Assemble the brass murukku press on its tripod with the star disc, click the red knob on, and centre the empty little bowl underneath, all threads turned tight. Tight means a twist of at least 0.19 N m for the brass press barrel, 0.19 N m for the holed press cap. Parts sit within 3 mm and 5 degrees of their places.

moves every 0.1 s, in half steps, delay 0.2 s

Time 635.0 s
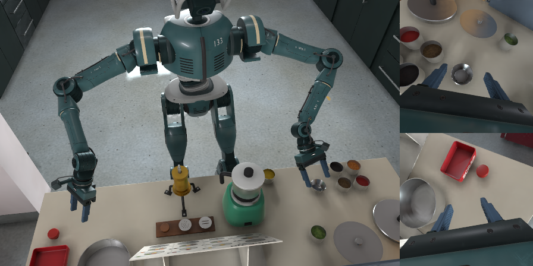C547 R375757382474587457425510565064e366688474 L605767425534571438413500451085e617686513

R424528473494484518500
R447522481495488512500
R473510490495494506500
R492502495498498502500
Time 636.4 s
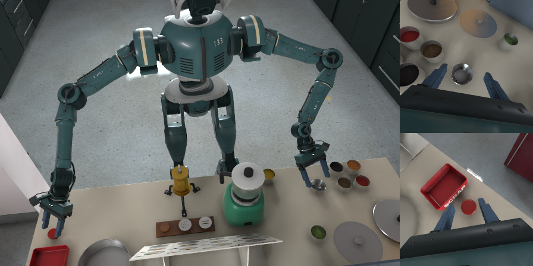C547 R350770374469579447413500550054e369693471 L605767424534571438413500451085e617687513

R500522502
R500512500500500500500
hold
hold
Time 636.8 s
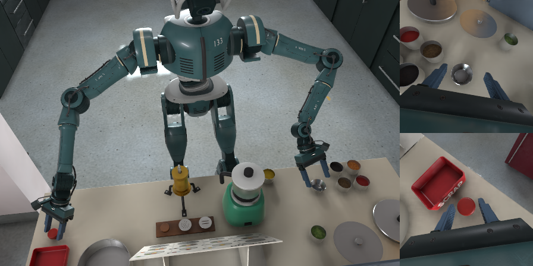C547 R349776374470579447413500550054e371696469 L605767424534571438413500451085e617686513

hold
R500500500500500500474
hold
hold
hold
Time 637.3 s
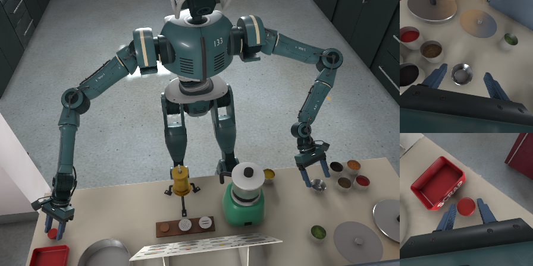C547 R349776374469579447413500550045e372697469 L605767424534571438413500451085e617686513

hold
hold
R500490500
R500472500
R500456500
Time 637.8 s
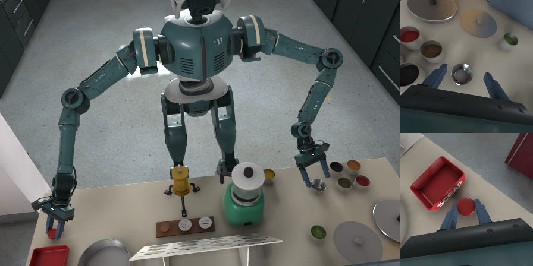C547 R349776374469579447413500550038e372697469 L605767424534571438413500451085e617686513

R500450500
R500462500
R500482500
hold
